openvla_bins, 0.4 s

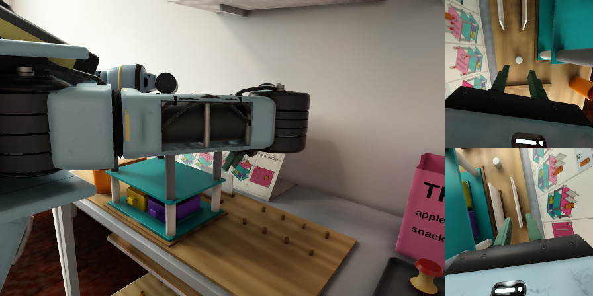R 24 50 893, -42 72 55, 63 -20 75, 30. L -159 -2 992, 11 99 8, -81 13 -57, 40. Base. Camera 417, 5 -96 -29

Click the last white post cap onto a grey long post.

128 128 128 128 128 128 69 129 169 137 128 128 128 93 128 128 128
